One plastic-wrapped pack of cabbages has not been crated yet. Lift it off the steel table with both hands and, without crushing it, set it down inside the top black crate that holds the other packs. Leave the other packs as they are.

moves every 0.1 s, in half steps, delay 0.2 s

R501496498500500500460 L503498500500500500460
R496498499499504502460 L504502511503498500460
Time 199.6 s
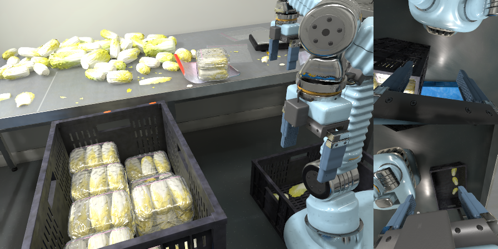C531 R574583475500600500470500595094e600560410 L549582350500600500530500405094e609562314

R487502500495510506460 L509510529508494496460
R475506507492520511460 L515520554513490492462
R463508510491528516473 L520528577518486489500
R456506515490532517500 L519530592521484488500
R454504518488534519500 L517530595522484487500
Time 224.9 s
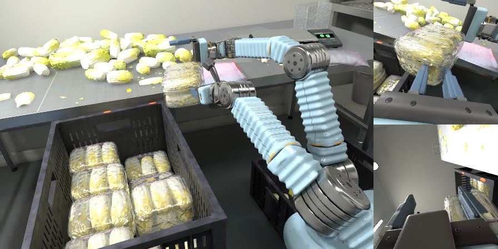C531 R479580501402505483504600504094e582570445 L502596460459532585590500544032e561600341

R433494403501486496500 L450496426489490494500
R433498403500486493500 L449500425489488494500
R433500403500486493500 L449500425489488494500
R434500401500486493500 L449502425491488496500
R434502401502486494500 L449502427491490496500
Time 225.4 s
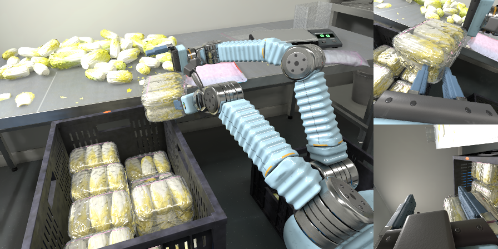C531 R461581480404511474509599508094e579570444 L489597441453543577585499552032e559599333

R436504402502486494500 L448506426491488496500
R436506402500488493500 L449508427492488494500
R436510402500488493500 L449510427494488495500
R437512403501486496500 L449514427494488495500
R439516405501486496500 L448518429492490497500
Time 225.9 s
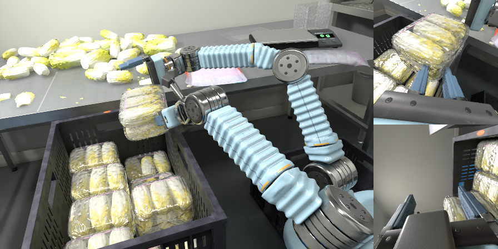C531 R443584458408517465513598513094e572574448 L476599423449552568579499561032e557600329

R439518405500488493500 L448522429492490497500
R440522403500488493500 L450526430495490496500
R442528404502488494500 L450532430495490496500
R445538409501490496500 L450540433497490498500
R447544413501492496500 L453544435496492499500
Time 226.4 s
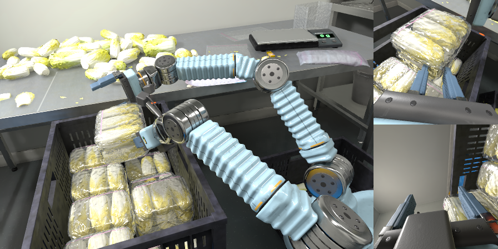C531 R426591437413522457516597518094e557582449 L463605406445558560574499568032e554603326

R454548424498494496500 L459550442497494500500
R464552434498494496500 L464554451499496502500
R474550448 L471554461
R481548458 L478550469
R488544469 L486546479
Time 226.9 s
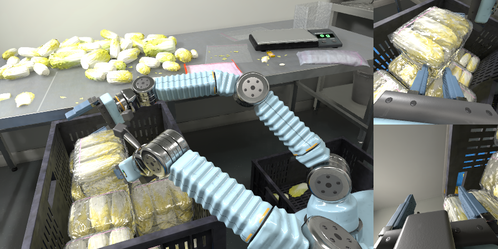C531 R413604419416526452518596521094e543590445 L451618390443561555569499572032e550609319

R495538476e484526511 L491540486
R499530482 L493532492
R502522487 L496524495
R504516488 L498516499
R504508491 L500510500500500500500
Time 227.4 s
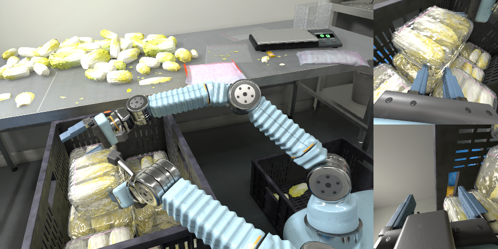C531 R408616413416526452517596522094e538596446 L447631385443561554569499573032e547614312

R504502491
hold
hold
hold
hold
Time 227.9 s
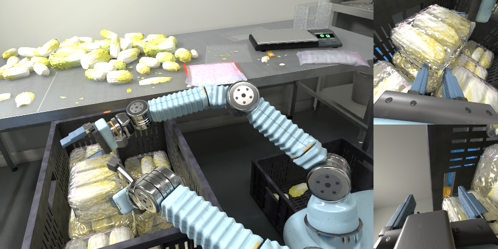C531 R408619412416526452517596522094e537598447 L447634384443562554568499573032e547615310

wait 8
R501498496 L506498499502502501516
R497502500 L509500494
R491502506 L514500488
R486500512 L518500483
R482496517 L519496482
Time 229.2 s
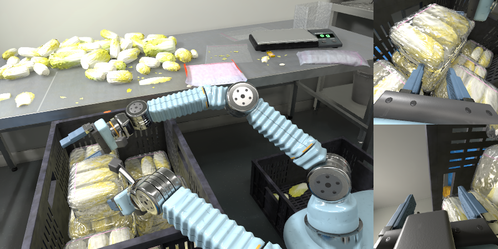C531 R407620413417526451518596521094e537598447 L448634384443561555569499573048e547615309

R483490520 L522490481
R485480516 L523478482
R488468513 L520470483
R492454511 L518454486
R497440508 L517442488
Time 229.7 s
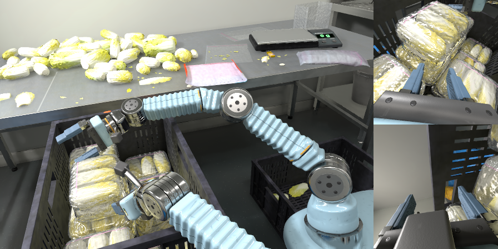C531 R403618417417526451518596520094e532602445 L452633379443561555569499573048e549612300

R509426504 L521428488
R524422505 L527422490
R541428523500502500500 L533420489
R554442548500504500500 L536428489
R566456572500506497500 L530444490
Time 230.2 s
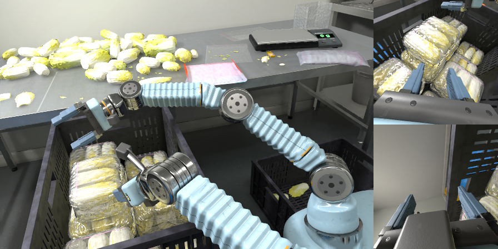C531 R404603419417526451518596520094e532600440 L457618377443561555569499572048e552605299

R573462579500508497500 L523462492
R577466584498510496500 L514482495
R578472586499512494500
R580476587499514494500
R582478588499514494500 L501496498
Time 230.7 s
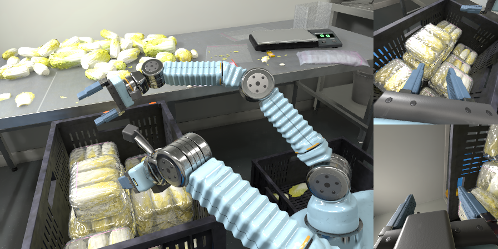C531 R421594437414527456522596518094e548587447 L462608375443561555569499572048e556600297

R582480591499514494500
R580482590500514493500
R580486590500514493500
R580486590500514493500
R580488590499514494500
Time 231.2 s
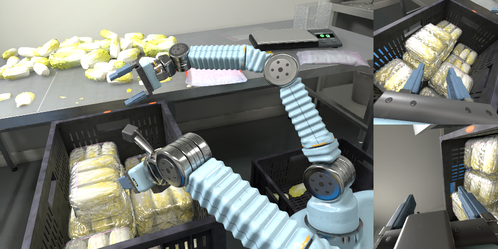C531 R441590459411532467529595514094e566577449 L462608375443561555569499572048e556600297

R582490591499516494500
R582492591499516494500
R580494590499516492500
R582496591499516492500
R580496590500516493500
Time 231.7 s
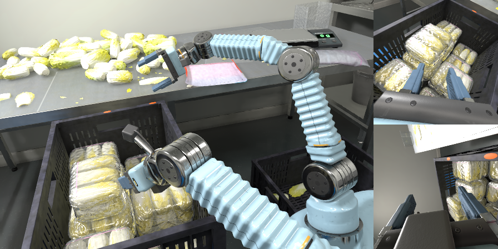C531 R460588481409536479535593509094e577571445 L462608375443561555569499572048e556600297

R582498591500516493500
R582500591500516493500
R584502592499516494500
R584502592499516494500
R582506591499516494500
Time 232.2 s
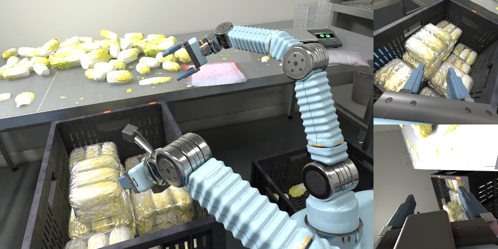C531 R480588503410542491542591503094e581570444 L462608375443561555569499572048e556600297

R580508590500516493500
R580512590499516494500
R583514589499516494500
R582520588499514494500
R578522586499512494500
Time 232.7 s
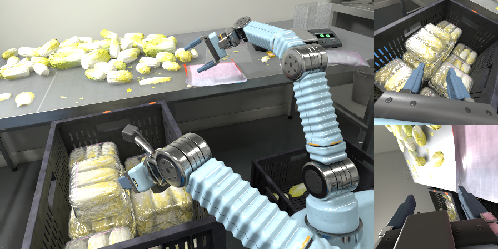C531 R500591526411546502546589497094e582572449 L462608375443561555569499572048e556600297

R566526572501510496500
R553526557500508497500
R537522537e513518527
R525520526e512516521
R515510514
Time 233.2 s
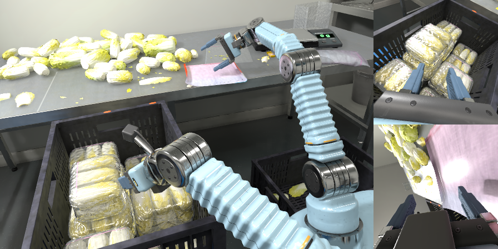C531 R517598543414550510549587492094e583578459 L462608375443561555569499572048e556600297

hold
hold
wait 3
R501494498 L503496500
hold
hold
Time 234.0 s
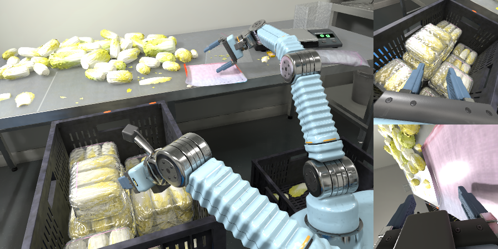C531 R519600546414550510549587492094e585580462 L462608375443561555569499572048e556600297

L503496500
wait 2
R503498500
R503502500
R501508498500502500500
R501510498
R502508497
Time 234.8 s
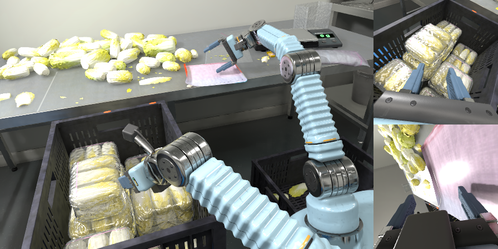C531 R519601546414550510549587492094e585580462 L462608375443561555569499572048e556600297

R503508500
R503508500
R503496500
hold
hold
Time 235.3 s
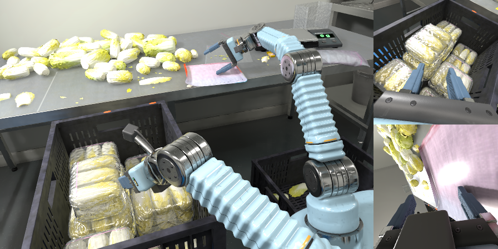C531 R519603546414550511549587492093e585580461 L462608375443561555569499572048e556600297

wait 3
R502498501
R499500504
R496500512
R493500520
R492500524
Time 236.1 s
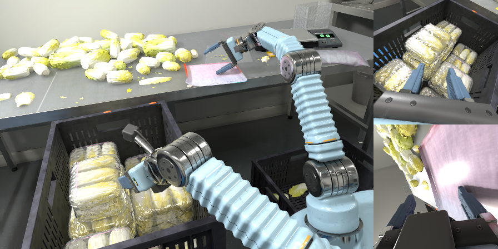C531 R519602546414550511549587491093e585580462 L462608375443561555569499572048e556600297

R492500524
R493498520
R494496515
R497486508
R501470498
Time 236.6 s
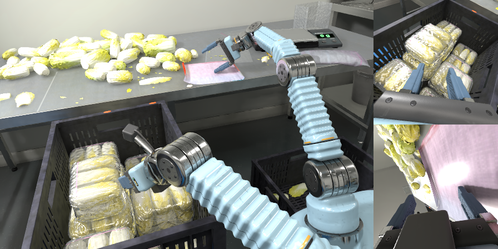C531 R517602551414550511549587491093e583586468 L462608375443561555569499572048e556600297

R512448477
R525436456
R530438450
R525450456
R515470474
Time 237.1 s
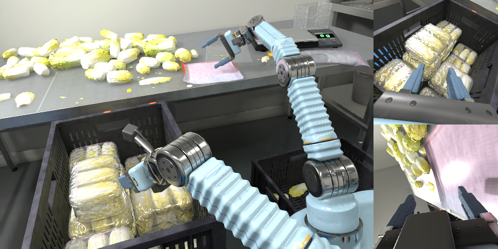C531 R518595549414550511549587491094e584584466 L462608375443561555569499572048e556600297

hold
hold
hold
hold
hold
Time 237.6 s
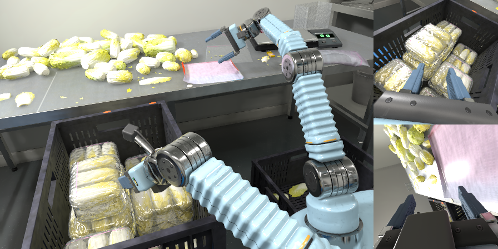C531 R521589543414550511549587491094e585579460 L462608375443561555569499572048e556600297

hold
hold
hold
hold
hold
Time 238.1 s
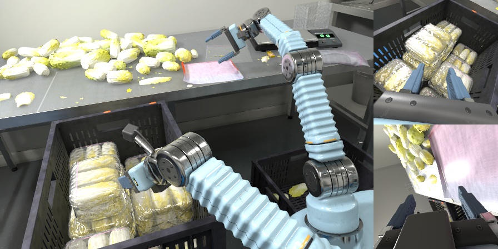C531 R521589543414550511549587491094e585579460 L462608375443561555569499572048e556600297

hold
hold
hold
hold
hold
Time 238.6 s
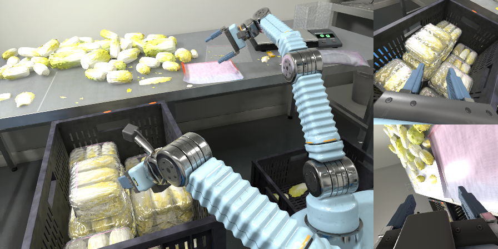C531 R521589543414550511549587491094e585579460 L462608375443561555569499572048e556600297

done
